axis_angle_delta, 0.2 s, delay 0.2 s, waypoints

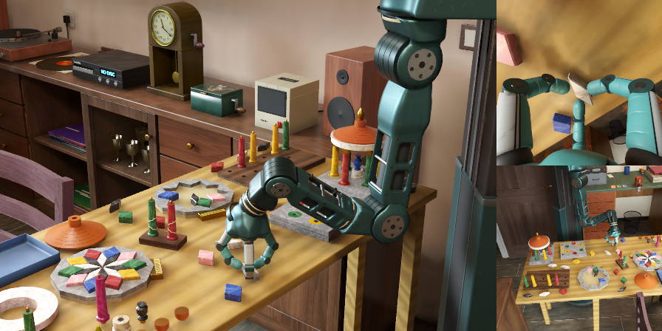R 390 60 849, 0 0 -100, -91 42 0, 28, tips 0 -24 136, 19 11 135, -19 11 135. Base. Camera 326 1380 1615, 4 -93 -37, -100 -5 0

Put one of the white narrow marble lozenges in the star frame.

position: 0.0 0.0 0.1; rotation: -0.53 -0.81 -0.25 0.3; gripper: 2.4; thumb: 0.0 0.5 0.1; index: -0.2 -0.1 0.1; middle: 0.3 -0.1 0.2
base: 0.1 0.0 0.0
